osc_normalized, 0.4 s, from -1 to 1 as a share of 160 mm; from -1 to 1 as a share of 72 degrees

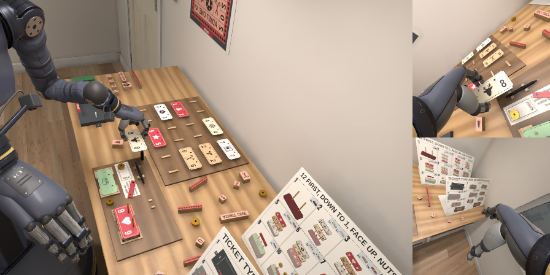R 572 -214 407, 0 0 -100, 100 0 0, 96, tips 15 -12 123, 21 106 124, 4 106 125, -13 107 122, -28 104 102. L 362 325 126, 2 3 -100, -67 -74 -3, 47, tips 14 -14 124, 23 -76 125, 6 -77 126, -10 -43 56, -22 -42 51. Base. Camera 880 -425 882, -24 73 -64, 92 39 10

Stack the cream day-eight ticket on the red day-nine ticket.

[0.000, 0.000, 0.000, 0.000, 0.000, 0.000, -1.00, 0.000, 0.000, 0.000, 0.000, 0.000, 0.000, 0.000, 0.000, 0.000, 0.000, 0.000, 0.000, 0.000, 0.000, 0.000, 0.247, -0.515, 0.000, -0.004, -0.001, 0.001, 0.32, 0.000, 0.000, 0.000, 0.000, 0.000, 0.000, 0.000, 0.000, 0.000, 0.000, 0.000, 0.000, 0.000, 0.000, 0.000, 0.000, 0.000, 0.000]
